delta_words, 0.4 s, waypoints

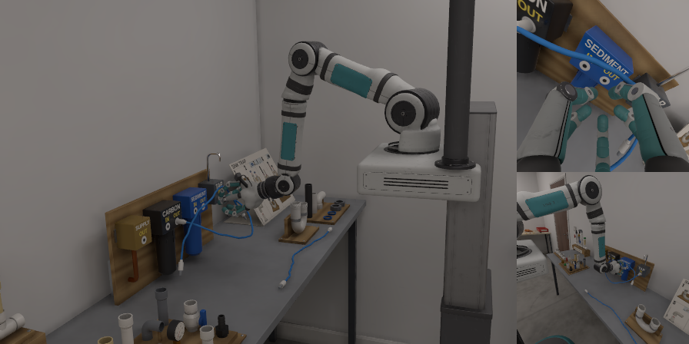R -133 492 1739, -85 34 40, 48 24 84, 36, tips 0 -26 147, 26 -8 147, 15 21 146, -16 21 146, -25 -8 147. Base. Camera 711, -1 22 98, 100 4 0

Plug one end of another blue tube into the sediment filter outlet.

R right 40 down 10 near 20 tipnear 3 cw 1 tipright 4 close 1t500499501i499500500m500500500r500500500l500500500 B500500500
